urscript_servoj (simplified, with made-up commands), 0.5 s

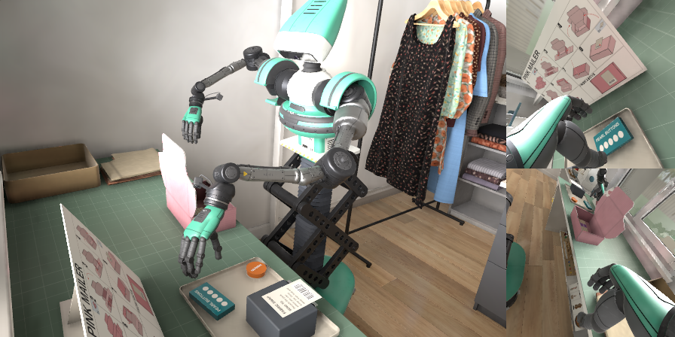R joints 63 113 -75 122 126 -45 -59, 341 -386 900, -1 0 -100, 64 77 -1, 51, tips 15 14 125, 21 80 125, 4 80 125, -12 80 122, -27 82 109. L joints 60 36 -36 64 23 -71 21, 676 397 869, -6 24 -97, -97 -23 1, 75, tips 15 -2 124, 21 -92 126, 4 -92 126, -12 -93 122, -27 -93 108. Torso joints 240. Base. Camera 991 1095 1440, -50 -77 -39, -85 53 3
right: servoj([1.0970, 1.9669, -1.3067, 2.1221, 2.1971, -0.7769, -1.0370])
right: rq_move(120)
right: set_thumb([0.015, 0.014, 0.125])
right: set_index([0.021, 0.080, 0.125])
right: set_middle([0.004, 0.080, 0.125])
right: set_ring([-0.012, 0.080, 0.122])
right: set_little([-0.027, 0.082, 0.109])
left: servoj([1.0471, 0.6203, -0.6333, 1.1156, 0.4088, -1.2374, 0.3696])
left: rq_move(55)
left: set_thumb([0.015, -0.002, 0.124])
left: set_index([0.021, -0.092, 0.126])
left: set_middle([0.004, -0.092, 0.126])
left: set_ring([-0.012, -0.093, 0.122])
left: set_little([-0.027, -0.093, 0.108])
set_torso([0.240])
set_base([0.000, 0.000, 0.0000])

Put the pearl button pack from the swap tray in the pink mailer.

right: servoj([1.0975, 1.9678, -1.3072, 2.1225, 2.1979, -0.7769, -1.0380])
right: rq_move(119)
right: set_index([0.022, 0.080, 0.125])
left: servoj([0.9680, 0.5602, -0.6567, 0.9731, 0.3388, -1.0395, 0.4069])
left: rq_move(54)
left: set_thumb([0.015, -0.001, 0.124])
left: set_little([-0.027, -0.094, 0.108])
